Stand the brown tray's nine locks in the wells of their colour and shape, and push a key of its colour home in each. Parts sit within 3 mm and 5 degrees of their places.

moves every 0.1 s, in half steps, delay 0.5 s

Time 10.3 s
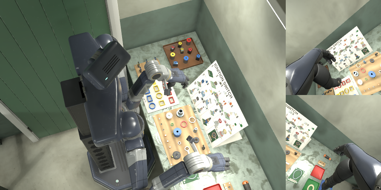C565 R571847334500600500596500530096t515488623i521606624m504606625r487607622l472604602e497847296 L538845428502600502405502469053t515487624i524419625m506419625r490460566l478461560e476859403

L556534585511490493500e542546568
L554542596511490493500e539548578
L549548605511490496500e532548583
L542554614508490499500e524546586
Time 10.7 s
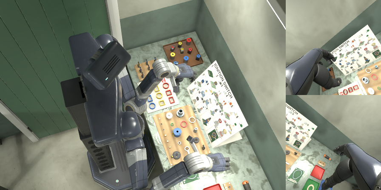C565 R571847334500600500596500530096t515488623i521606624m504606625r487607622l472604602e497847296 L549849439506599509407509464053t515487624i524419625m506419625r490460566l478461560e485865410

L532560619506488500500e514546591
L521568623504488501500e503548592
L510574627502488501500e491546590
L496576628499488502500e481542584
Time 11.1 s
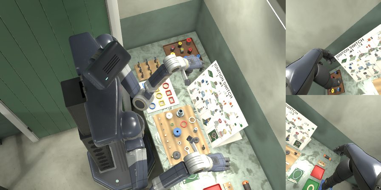C565 R571847334500600500596500530096t515488623i521606624m504606625r487607622l472604602e497847296 L562857459508598518411515458053t515487624i524419625m506419625r490460566l478461560e495875425

L484578623496488502500e472538579
L474580617493486502500e465536572
L462582609490484502500e460532563
L454578600490486502500e456530552
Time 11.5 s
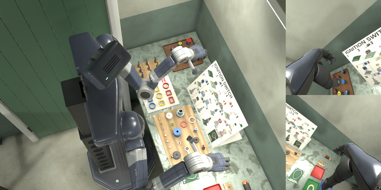C565 R571847334500600500596500530096t515488623i521606624m504606625r487607622l472604602e497847296 L569872485505597523414516451053t515487624i524419625m506419625r490460566l478461560e498885445

L449574591489486501500e454526542
L447570578489486498500e453522533
L446564567489486498500e455520525
L448556555489486498500e462516520
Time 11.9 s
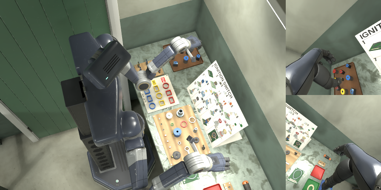C565 R571847334500600500596500530096t515488623i521606624m504606625r487607622l472604602e497847296 L565890512501598519419512442053t515487624i524419625m506419625r490460566l478461560e493893463

L451546545489488498500e467512514
L457538535491490498500e471508509
L465532525494492498500e476506506
L474522518496494499500e485506503
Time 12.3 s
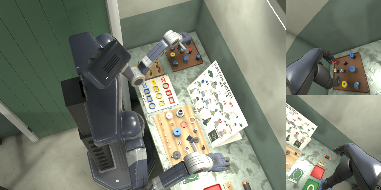C565 R571847334500600500596500530096t515488623i521606624m504606625r487607622l472604602e497847296 L553908532499600509427505432053t515487624i524419625m506419625r490460566l478461560e480900474

L484512510497496500500e493502502
L493504505
hold
hold
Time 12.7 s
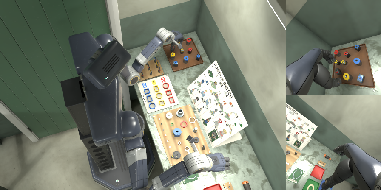C565 R571847334500600500596500530096t515488623i521606624m504606625r487607622l472604602e497847296 L545916539499600502432501426053t515487624i524419625m506419625r490460566l478461560e475902476

L497500500
hold
L497508500
L497522500
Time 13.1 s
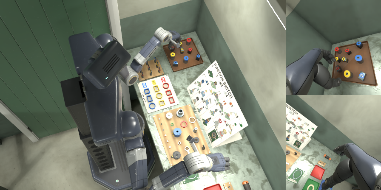C565 R571847334500600500596500530096t515488623i521606624m504606625r487607622l472604602e497847296 L542919541500600500434500425053t515487624i524419625m506419625r490460566l478461560e472903476

L497542500
L499560502
L497568500
L497568500500498497500
L497556500
L499538502
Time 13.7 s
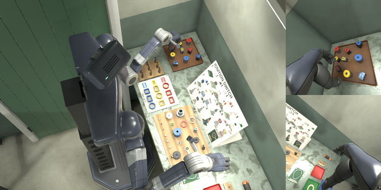C565 R571847334500600500596500530096t515488623i521606624m504606625r487607622l472604602e497847296 L542921540500600500434500425053t515487624i524419625m506419625r490460566l478461560e471903476

L499518502
hold
L497500500
hold
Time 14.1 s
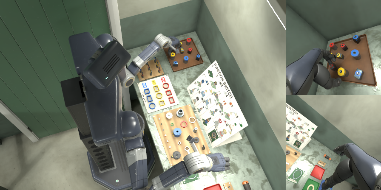C565 R571847334500600500596500530096t515488623i521606624m504606625r487607622l472604602e497847296 L542935540500600500434500424053t515487624i524419625m506419625r490460566l478461560e467905474

Lt500496500i500502500m500502500
L497506503t500494500i500505500m500505500
L497516503
L496524502t500496500i500505500m500505500
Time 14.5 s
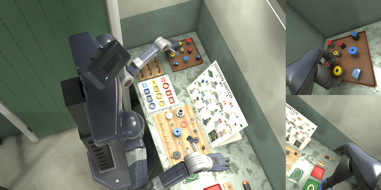C565 R571847334500600500596500530096t515488623i521606624m504606625r487607622l472604602e497847296 L542940540500600500435500424053t515487624i524419625m506419625r490460566l478461560e465905473

L496526502t500496500i500505500m500505500
L497522503i500505500
L497516503t500496500i500505500m500504500
L497508500t500496500i500505500m500504500
Lt500496500i500505500m500504500
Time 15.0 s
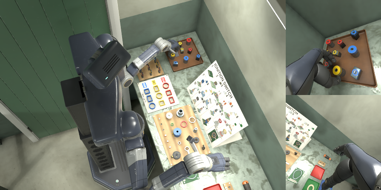C565 R571847334500600500596500530096t515488623i521606624m504606625r487607622l472604602e497847296 L542943541500600500435500424043t515482624i524423625m506424625r490460566l478461560e465905473

Lt500496500i500505500m500504500
L499500502t500496500i500505500m500504500
Lt500501500i500499500m500502500
Lt501491498i499504499m500503499r500500499l500500499
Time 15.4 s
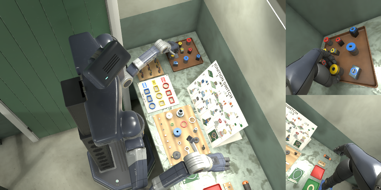C565 R571847334500600500596500530096t515488623i521606624m504606625r487607622l472604602e497847296 L542947541500600500435500424032t515477624i524430625m506430625r490460566l478461560e464905473

L497500500t502479494i499509497m500507497r500500497l501500497
Lt502476493i499511497m500509496
Lt501481494i499510497m500508497r500500497l501499497
Lt501480494i498511497m500509497r500500497l501499497
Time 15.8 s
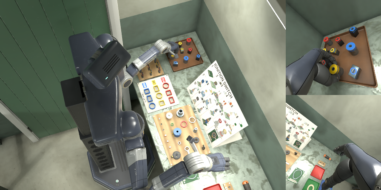C565 R571847334500600500596500530096t515488623i521606624m504606625r487607622l472604602e497847296 L542947541501600500435500424027t515476625i524434626m506433625r490460566l478461560e464905473

L499486502t502479494r500500497
L497470500r500500497l500500498
L498454499500504500500
L497446495499508502500t502477493i498512497m499511496r500499497l500500498
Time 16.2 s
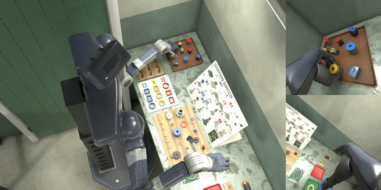C565 R571847334500600500596500530096t515488623i521606624m504606625r487607622l472604602e497847296 L542947541500600500435500424025t515473624i524434625m506434625r490460563l479461557e464905473

L488452471500514500500t502475492i498514496m499512495l500499498
L478464442500522500500t503473490i498515495m499513494
L469480416500528500500r500499499l500499499
L464490398500532500500m500513495l500499499
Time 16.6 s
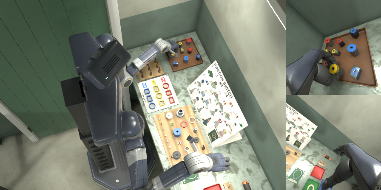C565 R571847334500600500596500530096t515488623i521606624m504606625r487607622l472604602e497847296 L542943541500600500434500425025t515473624i524434625m506434625r490460560l479460554e464905473

L461498388499532502500r499499499
L461504385499532502500
L461508385498532499500
L461510385498532499500r500498499
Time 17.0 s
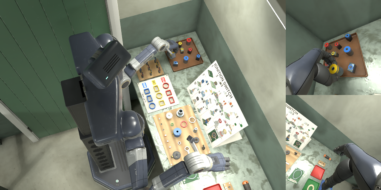C565 R571847334500600500596500530096t515488623i521606624m504606625r487607622l472604602e497847296 L539934532500600500425500434024t515473624i524434625m505434625r490459557l478459552e461906471

L461514388499532502500
L460516390499532502500
L464516398498532499500
L469516407498530499500
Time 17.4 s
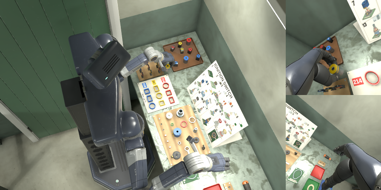C565 R571847334500600500596500530096t515488623i521606624m504606625r487607622l472604602e497847296 L531934507500600501411500454024t515473624i524434625m505434625r490458557l478458551e443906465

L475514431497522500500
L482512456499514502500
L491508479500508500500
L497502495
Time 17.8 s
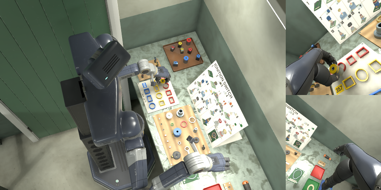C565 R571847334500600500596500530096t515488623i521606624m504606625r487607622l472604602e497847296 L523937482500600501403500477024t515473624i524434625m506434625r490457556l478458551e424901462

hold
hold
L496504505497498497500
L496508507497498495500
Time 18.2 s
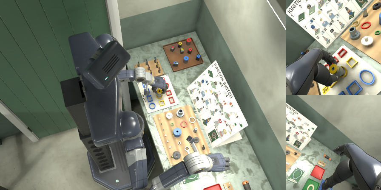C565 R571847334500600500596500530096t515488623i521606624m504606625r487607622l472604602e497847296 L518941468500600500400500492024t515473624i524434625m506434625r490457556l478458551e416897464

L495510506
L497510503
L499512502
L499514502
L497516500
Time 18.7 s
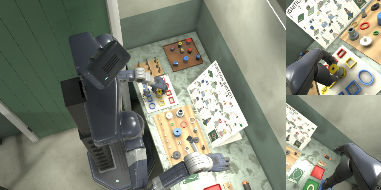C565 R571847334500600500596500530096t515488623i521606624m504606625r487607622l472604602e497847296 L518941468501600499400501492024t515473624i524434625m506434625r490457556l478458551e415897464

L497514500
hold
hold
hold
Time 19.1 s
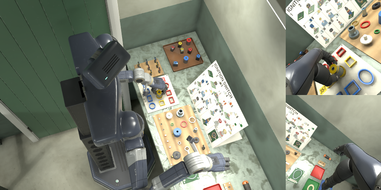C565 R571847334500600500596500530096t515488623i521606624m504606625r487607622l472604602e497847296 L518944469502600499400502492024t515473624i524434625m506434625r490457556l478458551e414896464

Lt501486497i499508498m500507498
Lt500501500i500501500m500501500
Lt500502500i500499500m500499500
L496498502t500502500i500497500m500497500
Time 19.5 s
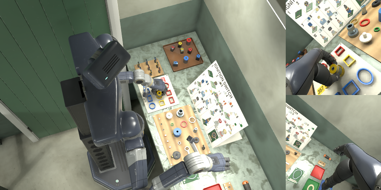C565 R571847334500600500596500530096t515488623i521606624m504606625r487607622l472604602e497847296 L518946469502600499400502492024t515473624i524434625m506434625r490457556l478458551e414896464

L496496502t500503500i500496500m500496500
L499492502t500507500i500492500m500492500r500501502l500501501
L499478502t500512500i500488500m500488500r500502505l500500503
L499464502t500509500i500491500m501491500r500501504l500501503
L507462501r500503504l501502506
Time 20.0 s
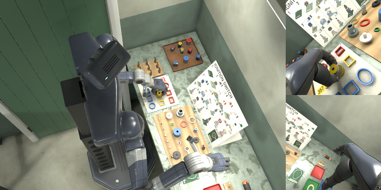C565 R571847334500600500596500530096t515488623i521606624m504606625r487607622l472604602e497847296 L518946469502600499400502492028t515475624i524432626m506432625r490457556l478458551e414896464

L522464505r500502504
L543474526500502500500l500500503
L565484550500504500500r500500502l500500502
L577494573500504500500r500500502
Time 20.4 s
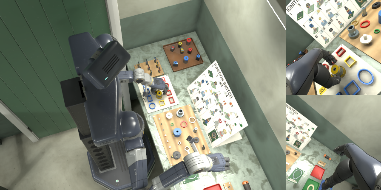C565 R571847334500600500596500530096t515488623i521606624m504606625r487607622l472604602e497847296 L518943469502600499400502492048t515484624i524422626m506422626r490458559l478459553e414896464

L579498589502504501500
L577500598502504501500r500500502
L572500601500504500500
L568502603500504500500
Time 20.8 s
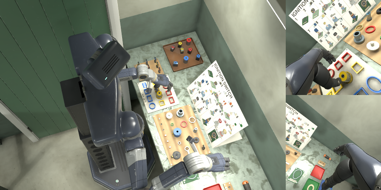C565 R571847334500600500596500530096t515488623i521606624m504606625r487607622l472604602e497847296 L526936472502600499400502493053t515487624i524419626m506419625r490460564l478460558e420900464

L566504604500504500500
L562506606501504498500
L558508608503504500500
L546510603
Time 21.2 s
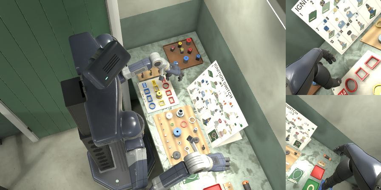C565 R571847334500600500596500530096t515488623i521606624m504606625r487607622l472604602e497847296 L543936492501600499400501496053t515487624i524419626m507419625r490460566l478461559e445906466

L531510593501502498500
L511510570501502498500
L498506546
L493504520
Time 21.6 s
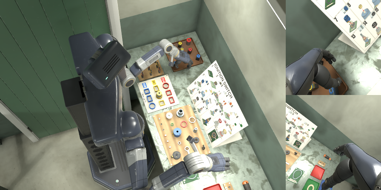C565 R571847334500600500596500530096t515488623i521606624m504606625r487607622l472604602e497847296 L558938515500600499400500500053t515487624i524419626m507419625r490460566l478461559e468904473

hold
hold
hold
hold
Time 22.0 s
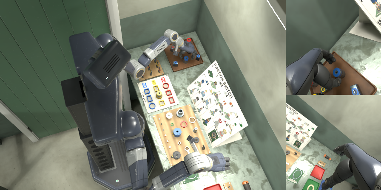C565 R571847334500600500596500530096t515488623i521606624m504606625r487607622l472604602e497847296 L564940533500600499400500502053t515487624i524419626m507419625r490460566l478461559e483897485

hold
L497508500500502500500t500495500i500505500m500505500
L497516497
L497522497t500495500i500506500m500505500
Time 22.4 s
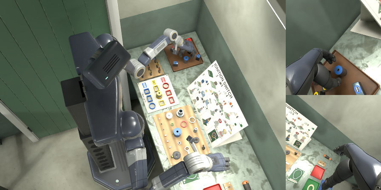C565 R571847334500600500596500530096t515488623i521606624m504606625r487607622l472604602e497847296 L564940534500600500400500501053t515487624i524419626m507419625r490460566l478461559e482897485

L498526499502500501500t500496500i500506500m500505500
L498522499t500496500i500506500m500505500
L498514499t500496500i500507500m500505500
L497506500t500496500i500507500m500505500
Lt500496500i500507500m500505500
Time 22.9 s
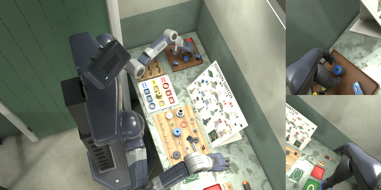C565 R571847334500600500596500530096t515488623i521606624m504606625r487607622l472604602e497847296 L564943534500600500400500502045t515483624i524424626m506424625r490460566l478461559e482898485

Lt500496500i500501499m500505500
Lt500496500m500506500
Lt500499500i499503500m500501500
Lt500489498i499509499m500505498r500499499l501500499
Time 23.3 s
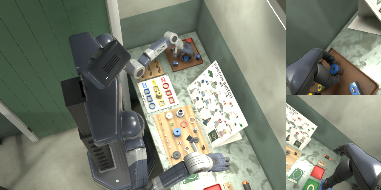C565 R571847334500600500596500530096t515488623i521606624m504606625r487607622l472604602e497847296 L564947533499600500400499502035t515479624i524430626m506429625r490460566l478461559e482898485

Lt501478494i498513497m499510496r500500497l501500497
Lt503470490i498515495m499513494
Lt503474492i498512496m499511495r500500497
L499496502t503478494m500511496r500500497l501499498
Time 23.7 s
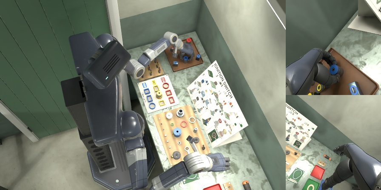C565 R571847334500600500596500530096t515488623i521606624m504606625r487607622l472604602e497847296 L564947533500600500400500502028t515476625i524434625m506434626r490460566l478461559e482898485

L497484500t503479494m500510496r500500497l501499498
L500468497r500500497l500500498
L500464482r500500497l500500498
L498466462500498500500t503477493i498512496m500511496l500500498
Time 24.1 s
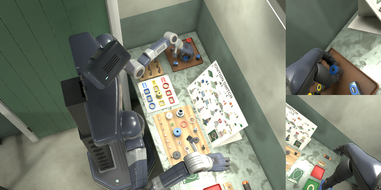C565 R571847334500600500596500530096t515488623i521606624m504606625r487607622l472604602e497847296 L564947533500600500400500502024t514475624i524437626m506435625r490460564l479461557e482898485

L482470432500496500500t503474492i498514496m500512495r500499498l500499498
L465470409498494499500t503472490i498515495m500513494
L450472399498492499500t503470490i497516495m499514494r500499499l500499499
L441474397499492502500r500499499l500499499
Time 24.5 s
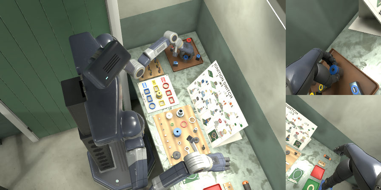C565 R571847334500600500596500530096t515488623i521606624m504606625r487607622l472604602e497847296 L564944533500600500400500502024t515475624i524437626m506435625r490460560l479460554e482898485

L438478397499490502500t504471490
L434480399499490502500
L431482399500490500500r499499499
L430484401500490500500
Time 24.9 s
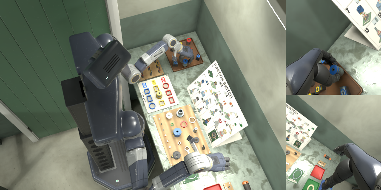C565 R571847334500600500596500530096t515488623i521606624m504606625r487607622l472604602e497847296 L561937519500600500400500499024t515475624i525437626m507435625r490460558l479459552e474902477

L429488402497492500500
L426490402497492500500
L423494405499490502500
L420498408500490500500
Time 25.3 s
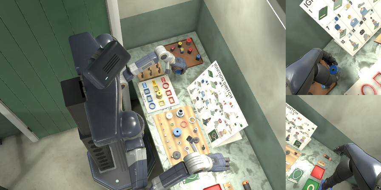C565 R571847334500600500596500530096t515488623i521606624m504606625r487607622l472604602e497847296 L547932496500600500400500492024t515475624i524437626m505435625r491459557l478458551e454906468

L418508411500490500500
L420518421499490502500
L431530449499492502500
L448538474499494502500
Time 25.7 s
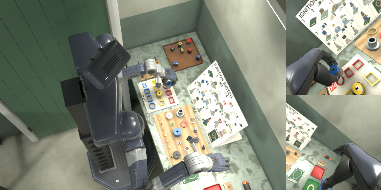C565 R571847334500600500596500530096t515488623i521606624m504606625r487607622l472604602e497847296 L532929474500600500401500485024t515474624i524437626m505435625r490458556l478458551e432904467

L471540491498494499500
L490534499
L496520502t503471490i497517494r500499499
L499506502499500502500
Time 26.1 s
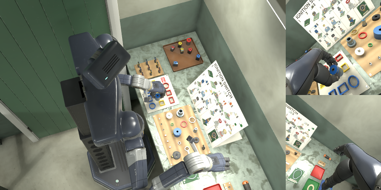C565 R571847334500600500596500530096t515488623i521606624m504606625r487607622l472604602e497847296 L514931455500600501403500477024t515474624i524437626m505435625r490458556l478458551e415897471

hold
hold
hold
hold
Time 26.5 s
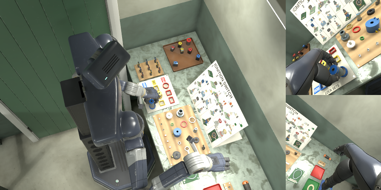C565 R571847334500600500596500530096t515488623i521606624m504606625r487607622l472604602e497847296 L507939451500600500404500474024t515474624i524437626m505435625r490458556l478458551e408893473

L499498504
hold
hold
hold
L501504498500498497500
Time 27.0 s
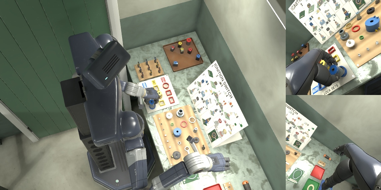C565 R571847334500600500596500530096t515488623i521606624m504606625r487607622l472604602e497847296 L507940451500600499404499474024t515475624i524437626m505435625r490457556l478458551e408893472

L504508498500496494500
L503510500500496497500
L500512500
L499514502
L497516500
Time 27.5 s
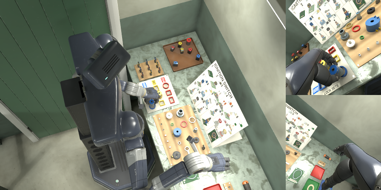C565 R571847334500600500596500530096t515488623i521606624m504606625r487607622l472604602e497847296 L507940451500600500404499474024t515475624i524437626m505435625r490457556l478458551e408893472

L496518502t503471490i498517493m500512495
L499514502
L499506502
hold
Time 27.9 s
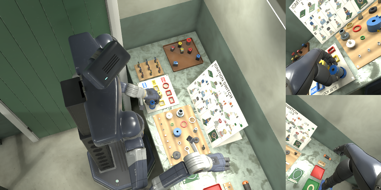C565 R571847334500600500596500530096t515488623i521606624m504606625r487607622l472604602e497847296 L508943451501600500404501471024t515475624i524437626m505435625r490457556l478458551e408893472

hold
Lt502485497i498508498m500507498
Lt501500500i499500500m500501500
L499498502t500502500i500499500m500499500
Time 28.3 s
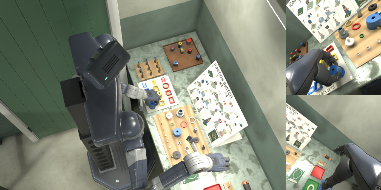C565 R571847334500600500596500530096t515488623i521606624m504606625r487607622l472604602e497847296 L508946451501600500404501471023t514475624i525438625m505435625r490457556l478458551e408893472

Lt500502500i500498500m500497500
L499496502t500503500i500497500m500496500
L497492500t500506499i500489499m500492499r500501502l500501501
L497480500t501509500i499487500m500491500r500502506l500500503
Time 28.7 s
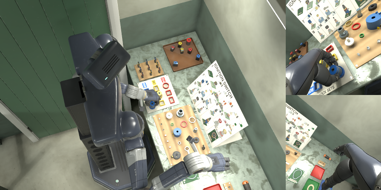C565 R571847334500600500596500530096t515488623i521606624m504606625r487607622l472604602e497847296 L508946451501600500404501471024t514475625i525438626m505435626r490457556l478458551e408893472

L497468503t501505500i499490500m501493500r500501505l500501503
L502462507498498499500r500501503l501502506
L511462515498494499500t500499500r500500502
L530472536500488500500r500500502l500500503
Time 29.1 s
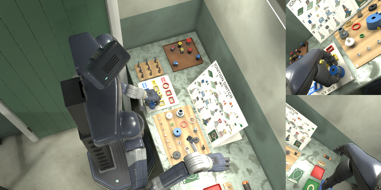C565 R571847334500600500596500530096t515488623i521606624m504606625r487607622l472604602e497847296 L508945451501600500404501471034t514480624i525433626m505430626r490458556l478458551e408893472

L547486559502482501500r500500502l500500502
L563494577500478500500r500500502
L572496585500476500500r500500502
L575496591500474500500r500500502
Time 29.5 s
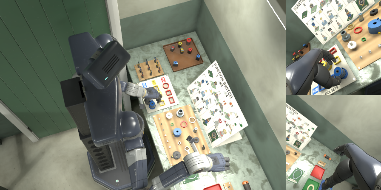C565 R571847334500600500596500530096t515488623i521606624m504606625r487607622l472604602e497847296 L509939451502600499405502470047t515485624i524423626m506423626r490459561l478460556e408893472

L577498592500474500500
L577500592500474500500
L574500592501474498500r500500501
L572500591501474498500
